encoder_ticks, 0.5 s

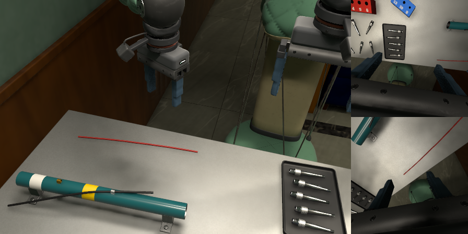R joints 94 47 -87 95 -87 96 -111, 837 -273 1073, -1 0 -100, -36 -93 0, 70. L joints 99 22 -82 77 -85 103 -124, 893 24 1192, 0 0 -100, 0 -100 0, 110. Torso joints 654. Camera 1381 -28 1515, -70 -28 -65, -37 93 1
3120,2586,1063,3128,1061,3140,788,70,3178,2296,1118,2923,1085,3220,640,110,654

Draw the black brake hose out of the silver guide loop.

3107,2534,1040,2976,1039,3108,914,51,3178,2297,1118,2923,1086,3221,641,110,653
